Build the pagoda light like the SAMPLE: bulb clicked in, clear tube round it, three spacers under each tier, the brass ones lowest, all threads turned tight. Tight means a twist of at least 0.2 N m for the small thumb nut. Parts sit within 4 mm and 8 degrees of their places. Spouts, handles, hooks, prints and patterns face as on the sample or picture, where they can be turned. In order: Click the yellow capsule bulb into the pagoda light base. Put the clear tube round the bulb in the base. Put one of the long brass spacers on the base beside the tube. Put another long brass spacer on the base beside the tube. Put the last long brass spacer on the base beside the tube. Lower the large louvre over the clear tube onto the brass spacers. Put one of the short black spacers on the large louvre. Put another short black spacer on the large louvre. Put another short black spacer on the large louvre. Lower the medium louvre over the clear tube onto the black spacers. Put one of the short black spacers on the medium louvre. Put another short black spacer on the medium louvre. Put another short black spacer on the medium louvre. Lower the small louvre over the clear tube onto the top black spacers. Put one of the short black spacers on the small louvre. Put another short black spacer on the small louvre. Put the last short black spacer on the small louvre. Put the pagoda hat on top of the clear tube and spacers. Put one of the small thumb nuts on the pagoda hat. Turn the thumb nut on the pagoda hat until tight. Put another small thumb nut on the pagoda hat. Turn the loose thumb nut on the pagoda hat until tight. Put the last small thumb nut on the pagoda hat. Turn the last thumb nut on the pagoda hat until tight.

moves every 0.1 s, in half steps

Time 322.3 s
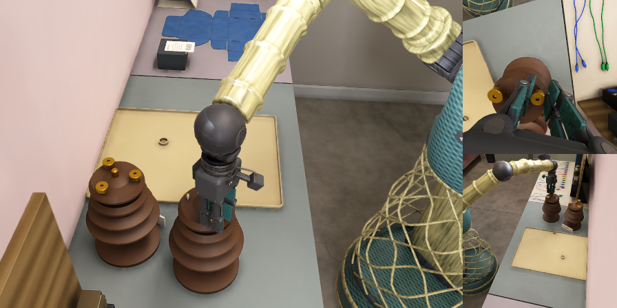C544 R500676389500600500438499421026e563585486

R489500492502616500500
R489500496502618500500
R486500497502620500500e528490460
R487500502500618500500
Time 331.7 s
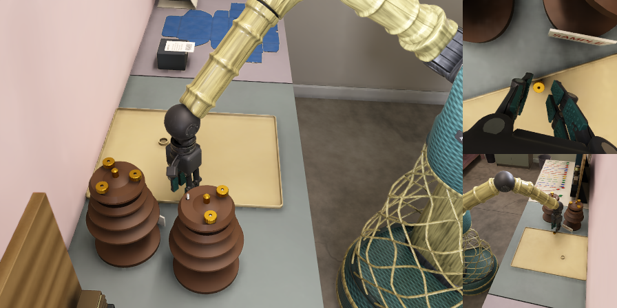C544 R478726453500600500419500559037e554590506

R502504500
R500500498
hold
hold
hold
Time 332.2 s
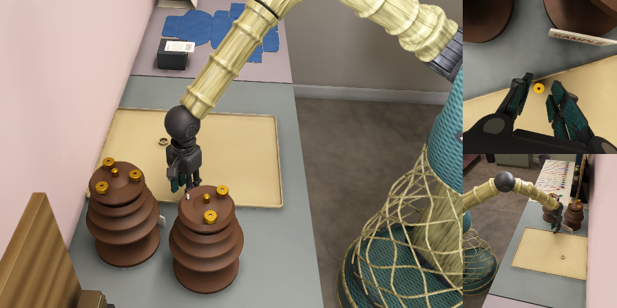C544 R478726453500600500420500559037e554591506

R500506500
R498514500
R498528498
R498536498
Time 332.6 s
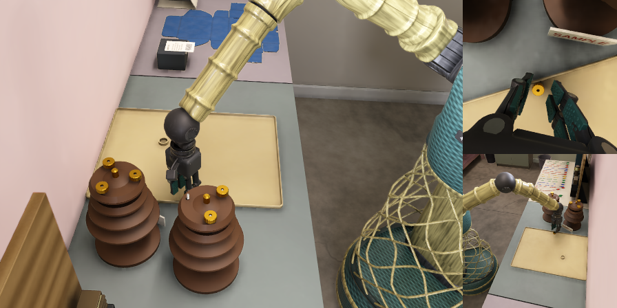C544 R478728453500600500420500559037e553593505

R500530500
R500516500500500502496
R502508500
hold
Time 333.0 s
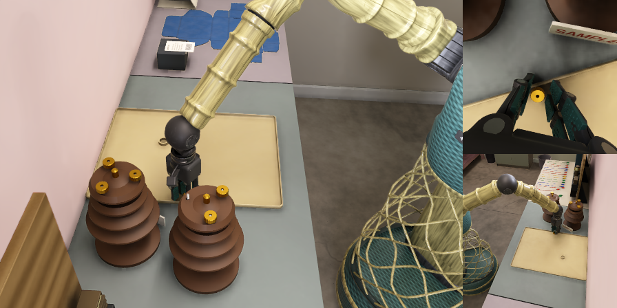C544 R478734453499600500420500559033e551596504

hold
R500500500500500500487
hold
hold
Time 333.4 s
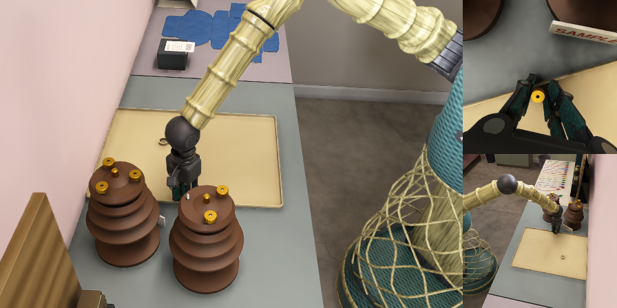C544 R478734453499600500420500559025e551596504

R500500498
R500500498500500500494
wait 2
R500484500
R500464498500498500500
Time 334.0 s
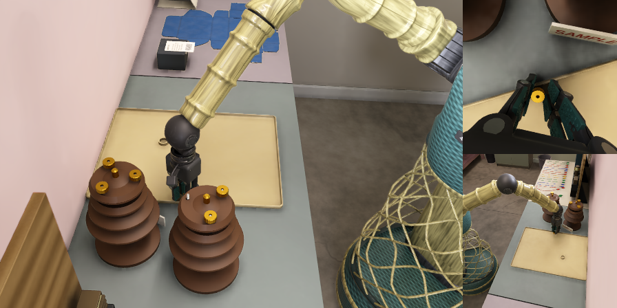C544 R478732453499600500419500559025e552595504

R503432496500494500500
R503408494500490500500
R502394488500486500500
R503394482500482498500
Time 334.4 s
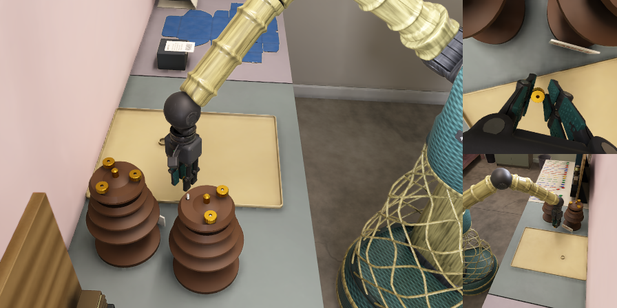C544 R478712451499600500414499552025e557585508

R503394472502480498500
R504396466502480500500
R506398456500478500500e520470504
R506402448500478500500e516478499
